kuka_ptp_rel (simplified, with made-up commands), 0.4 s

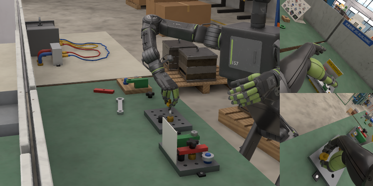R joints 110 62 -122 117 123 -47 -55, 371 -182 57, -1 -1 -100, 0 100 -1, 21, tips 16 28 124, 24 64 126, 7 63 125, -10 43 55, -22 42 50. L joints 24 39 9 126 50 -70 84, 517 258 265, 53 -78 -32, -83 -56 -1, 96, tips 15 12 123, 21 -106 124, 4 -106 125, -13 -107 122, -28 -104 102. Torso joints 387. Base. Camera 1610 1066 710, -61 -72 -33, -76 65 -1

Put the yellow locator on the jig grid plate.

R: PTP_REL {A1 -1.46, A2 -0.17, A3 -0.24, A4 -0.25, A5 -0.74, A6 1.12, A7 -0.55}
R: GRIP(6.1)
